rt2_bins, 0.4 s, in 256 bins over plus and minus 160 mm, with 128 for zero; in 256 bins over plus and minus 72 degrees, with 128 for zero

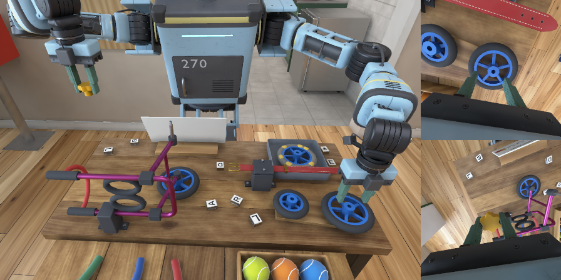R 420 -316 1120, 1 0 -100, 14 99 0, 36. L 587 394 876, -1 0 -100, 2 100 0, 55. Base. Camera 1026 21 1407, -80 -1 -61, -1 100 -1

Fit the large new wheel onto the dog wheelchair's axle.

0 128 128 128 128 128 128 252 127 130 120 128 128 128 127 128 128 128
